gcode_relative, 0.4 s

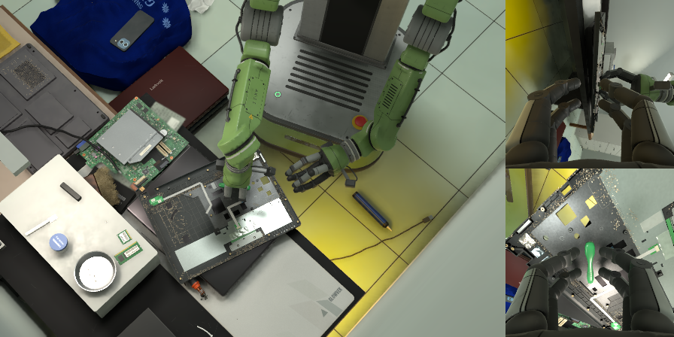R 502 -120 50, 0 0 -100, 97 23 0, 27, tips 19 -22 146, 18 22 146, -18 21 146, -18 -22 146. L 430 13 32, 72 -67 -20, 14 -14 98, 28, tips 18 22 146, 18 -22 147, -18 -22 147, -18 22 147. Camera 1100 86 1671, -37 -11 -92, -35 94 3

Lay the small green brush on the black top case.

T1 G91 G1 X-0.4 Y0.3 Z10.7 A0.0 B0.0 C0.0 S28.0
T2 G91 G1 X0.0 Y0.0 Z0.0 A0.0 B0.0 C0.0 S28.3
